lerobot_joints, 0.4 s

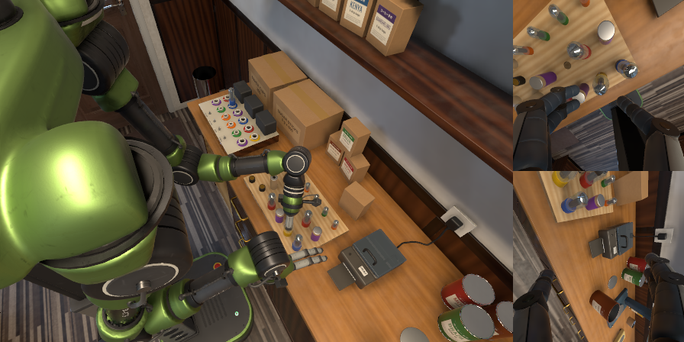R joints 5 -29 141 0 -109 0, 362 -249 206, 68 -7 -73, 73 -8 68, 126, tips 0 -75 146, 12 74 147, -12 74 147. L joints -33 13 95 38 -106 96, 435 -78 156, 6 4 -100, -61 -79 -6, 53, tips 0 35 145, 12 -35 146, -12 -34 147. Torso joints 781. Base. Camera 160 -416 996, 25 53 -81, 90 -44 -2
{"right_j1.pos": 5.5, "right_j2.pos": -29.2, "right_j3.pos": 140.9, "right_j4.pos": 0.0, "right_j5.pos": -108.8, "right_j6.pos": 0.4, "right_grip.pos": 100, "right_thumb_x.pos": 0.0, "right_thumb_y.pos": -74.9, "right_thumb_z.pos": 145.6, "right_index_x.pos": 11.5, "right_index_y.pos": 73.7, "right_index_z.pos": 146.7, "right_middle_x.pos": -11.5, "right_middle_y.pos": 73.7, "right_middle_z.pos": 146.7, "left_j1.pos": -33.1, "left_j2.pos": 13.0, "left_j3.pos": 94.6, "left_j4.pos": 38.0, "left_j5.pos": -105.7, "left_j6.pos": 96.1, "left_grip.pos": 42, "left_thumb_x.pos": 0.0, "left_thumb_y.pos": 35.1, "left_thumb_z.pos": 145.4, "left_index_x.pos": 11.5, "left_index_y.pos": -34.7, "left_index_z.pos": 146.2, "left_middle_x.pos": -11.5, "left_middle_y.pos": -34.3, "left_middle_z.pos": 146.6, "t1.pos": 781.3, "forward.pos": 0.0, "left.pos": 0.0, "turn_left.pos": 0.0}

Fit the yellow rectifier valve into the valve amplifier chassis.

{"right_j1.pos": 5.5, "right_j2.pos": -29.2, "right_j3.pos": 140.9, "right_j4.pos": 0.1, "right_j5.pos": -108.8, "right_j6.pos": 0.4, "right_grip.pos": 100, "right_thumb_x.pos": 0.0, "right_thumb_y.pos": -74.8, "right_thumb_z.pos": 145.6, "right_index_x.pos": 11.5, "right_index_y.pos": 73.6, "right_index_z.pos": 146.8, "right_middle_x.pos": -11.5, "right_middle_y.pos": 73.6, "right_middle_z.pos": 146.8, "left_j1.pos": -33.6, "left_j2.pos": 13.4, "left_j3.pos": 91.2, "left_j4.pos": 37.6, "left_j5.pos": -103.8, "left_j6.pos": 95.7, "left_grip.pos": 42, "left_thumb_x.pos": 0.0, "left_thumb_y.pos": 34.7, "left_thumb_z.pos": 145.1, "left_index_x.pos": 11.5, "left_index_y.pos": -34.9, "left_index_z.pos": 146.2, "left_middle_x.pos": -11.5, "left_middle_y.pos": -35.0, "left_middle_z.pos": 146.6, "t1.pos": 781.3, "forward.pos": 0.1, "left.pos": 0.1, "turn_left.pos": 0.0}
